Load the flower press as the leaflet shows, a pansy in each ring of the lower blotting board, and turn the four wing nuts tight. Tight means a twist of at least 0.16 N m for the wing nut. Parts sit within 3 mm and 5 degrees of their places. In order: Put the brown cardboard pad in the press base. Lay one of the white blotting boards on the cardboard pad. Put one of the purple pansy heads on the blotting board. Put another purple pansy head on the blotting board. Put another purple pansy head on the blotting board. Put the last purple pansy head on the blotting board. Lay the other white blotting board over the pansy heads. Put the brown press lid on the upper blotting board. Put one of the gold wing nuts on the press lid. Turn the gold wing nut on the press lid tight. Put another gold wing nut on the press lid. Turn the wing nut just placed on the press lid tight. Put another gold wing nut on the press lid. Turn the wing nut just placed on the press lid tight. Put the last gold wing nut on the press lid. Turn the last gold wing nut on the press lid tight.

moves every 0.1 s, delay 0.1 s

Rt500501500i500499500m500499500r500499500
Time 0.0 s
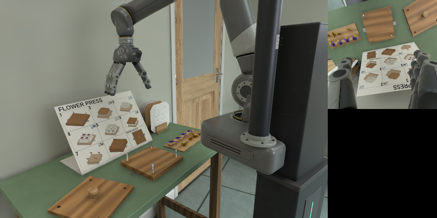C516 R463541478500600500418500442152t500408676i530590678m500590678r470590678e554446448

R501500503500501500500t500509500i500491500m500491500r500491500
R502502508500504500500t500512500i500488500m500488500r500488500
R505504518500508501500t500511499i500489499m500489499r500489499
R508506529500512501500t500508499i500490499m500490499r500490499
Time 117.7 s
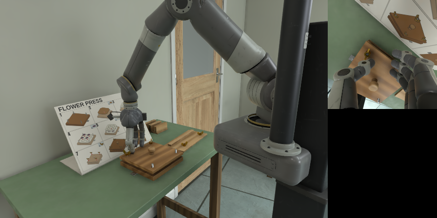C516 R464605466499600500508500600042t500469675i530533678m500534678r470533678e519468419

R483501484t500496501e492508488
R479501494
R477500503t500496501
R482500514t500497501
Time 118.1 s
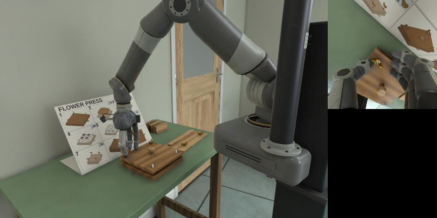C516 R456606462500600500508500600046t500465676i530533678m500534678r470533678e515472416

R490500520t500498500
R500500522
R509500520t500502499
R517500514
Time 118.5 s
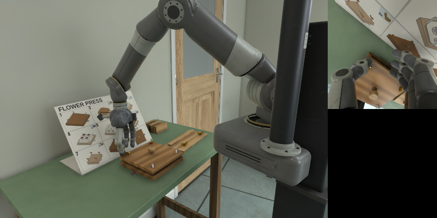C516 R455606471500600500508500600050t500460677i530533678m500534678r470533678e513474421

R522500507t500505499
R524501496
R521500487t500503500
R511500480t500501500
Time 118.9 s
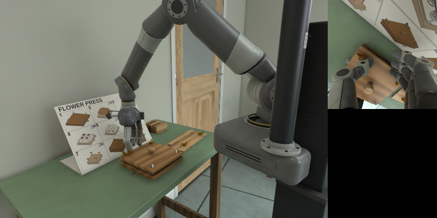C516 R463606471500600500509500600044t500467675i530533678m500534678r470533678e517470421

R502501476
R492501478t500498500
R485501483t500497501
R479501492t500496501
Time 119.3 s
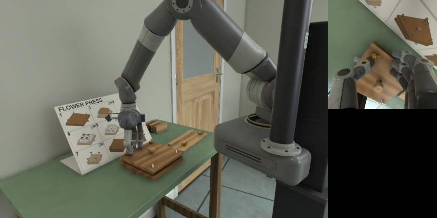C516 R461606463500600500508500600042t500468675i530533678m500534678r470533678e518469417

R477500500t500496501
R481500511t500497500
R487500518t500498500
R497500521
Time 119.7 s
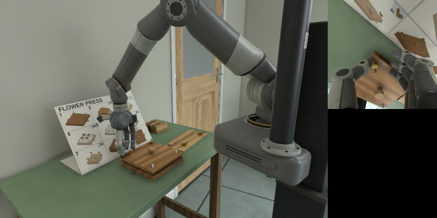C516 R453606466500600500508500600048t500462676i530533678m500534678r470533678e513474419

R506500521t500502500
R516500516
R521500509t500504499
R524500499t500504499
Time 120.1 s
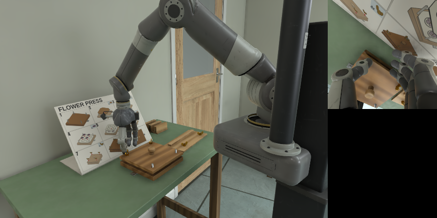C516 R458606473500600500508500600048t500463676i530533678m500534678r470533678e515473423

R522500489t500504499
R513500481e507493487
R504501477
R494501477t500498501
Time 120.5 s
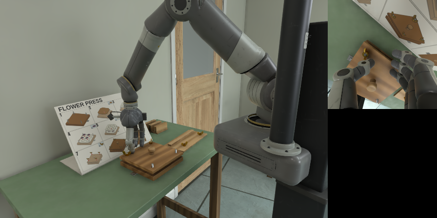C516 R464606467499600500508500600042t500469675i530533678m500534678r470533678e518469419

R487501481t500497501
R481501489t500496501
R477500498t500496501
R479500509t500496501
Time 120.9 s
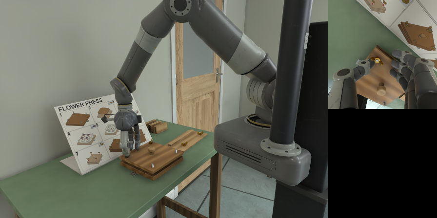C516 R457606462500600500508500600045t500465676i530533678m500534678r470533678e515472416

R485500518t500497501
R496500522
R505500522t500501500
R513500517t500503499
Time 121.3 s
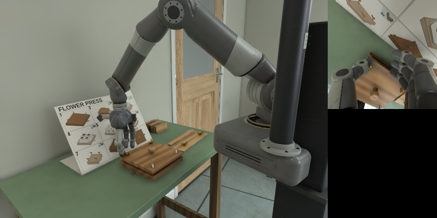C516 R454606470500600500508500600050t500460677i530533678m500534678r470533678e513475421

R520500511t500504499
R523500501t500505499
R522500493t500504499
R517500486
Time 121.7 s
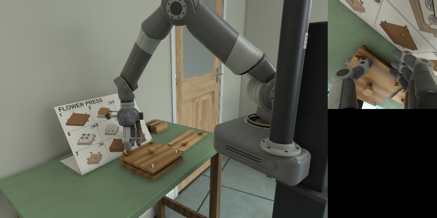C516 R463606472500600500508500600044t500466676i530533678m500534678r470533678e517471422

R510501481
R502501480
R496500481t500497501
R491500486
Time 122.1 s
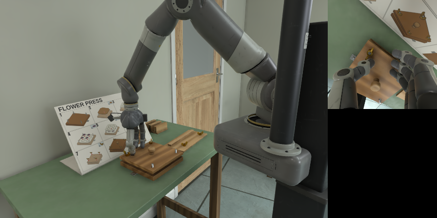C516 R465606464500600500508500600043t500468675i530533678m500534678r470533678e519468418

R487500491t500496501
R487500496
R487500499t500495501
R487500500t500494501
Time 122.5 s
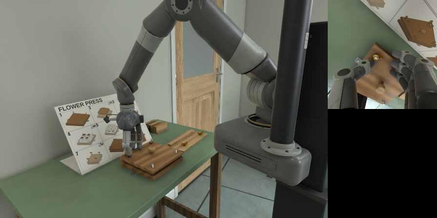C516 R461606463501600500507500600042t500468675i530533678m500534678r470533678e517470417

R488500501t500494501
Rt500494501
Rt500494501
Rt500494501
hold
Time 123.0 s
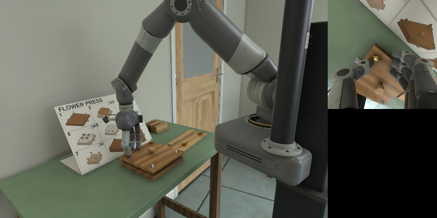C516 R461606463501600500506500600045t500466675i530533678m500534678r470533678e517471418

Rt500494501
hold
Rt500493502
R495499498
R500497497
R503490496
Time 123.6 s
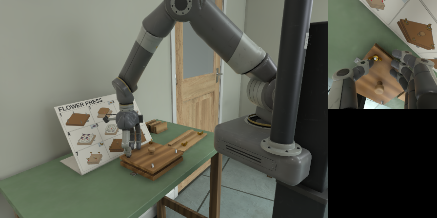C516 R461606463500600500506500600046t500465676i530533678m500534678r470533678e517470418

R507483498500502500500
R515480507500505500500t500499500
R522482517500509500500t500504499
R531489524500512500500t500505499e512490505
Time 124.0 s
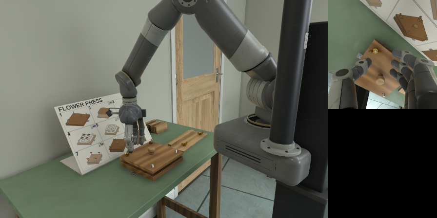C516 R467598466499600500514500599050t500460677i530533678m500534678r470533678e524464417

R539497530500514499500
R541501531500515499500
R542502532500516500500
R542502532500516500500
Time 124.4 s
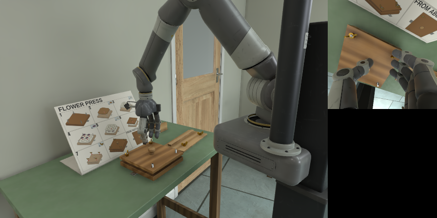C516 R485598479500600500536500593046t500464676i530533678m500534678r470533678e528460422

R541502532500516499500
R541503532500515499500
R541504532500515500500
R542504531500516500500
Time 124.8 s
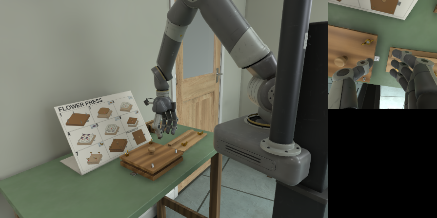C516 R503599494500600500558500582046t500464676i530533678m500534678r470533678e531459431

R541505532500516500500e499504518
R541506531500515499500e497506520
R541507531500515499500e499506523
R541507532501515500500
